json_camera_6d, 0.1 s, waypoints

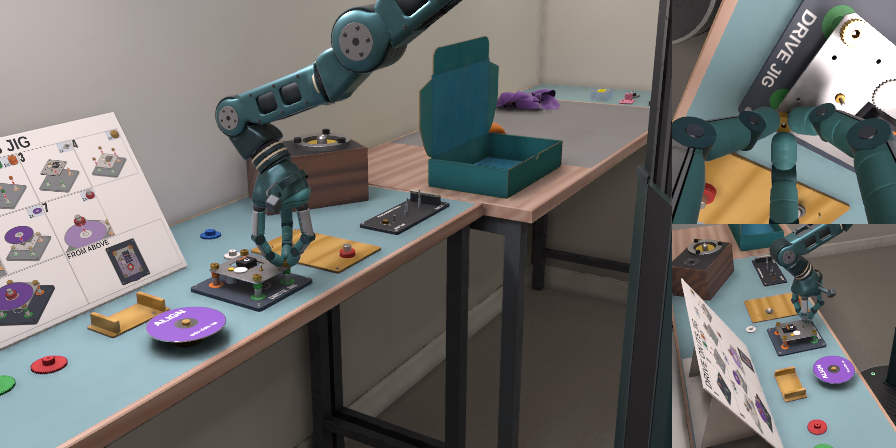R -83 53 1362, 4 94 33, -84 -15 53, 8, tips 0 -12 152, 11 6 152, -11 6 152. Base. Camera 543, -3 -95 -32
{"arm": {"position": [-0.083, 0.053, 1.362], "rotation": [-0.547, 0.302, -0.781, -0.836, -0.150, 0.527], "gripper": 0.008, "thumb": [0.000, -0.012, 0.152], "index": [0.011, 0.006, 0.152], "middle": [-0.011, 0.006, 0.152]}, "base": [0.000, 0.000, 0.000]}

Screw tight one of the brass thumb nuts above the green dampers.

{"arm": {"position": [-0.083, 0.054, 1.364], "rotation": [-0.966, 0.113, -0.234, -0.258, -0.310, 0.915], "gripper": 0.000, "thumb": [0.000, -0.008, 0.149], "index": [0.004, 0.002, 0.149], "middle": [-0.006, 0.004, 0.149]}, "base": [0.000, 0.000, -0.001]}
